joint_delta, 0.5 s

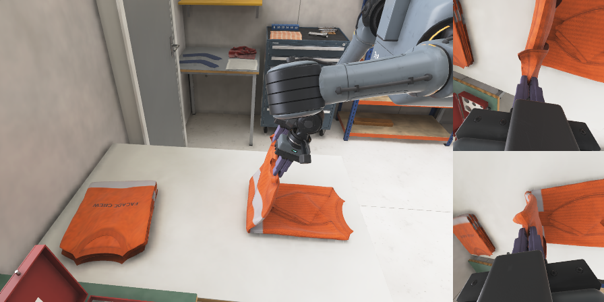R joints 9 30 -60 129 33 -99 122, 344 -97 263, 34 0 -94, -94 1 -34, 7. L joints 87 18 -118 125 -73 -38 106, 348 87 263, 34 0 -94, -94 1 -34, 7. Torso joints 616. Base. Camera 441 832 869, 8 -81 -58, -100 -10 0

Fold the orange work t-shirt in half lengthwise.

R500501499501500500501497 L500499500501500500501501 B485500500
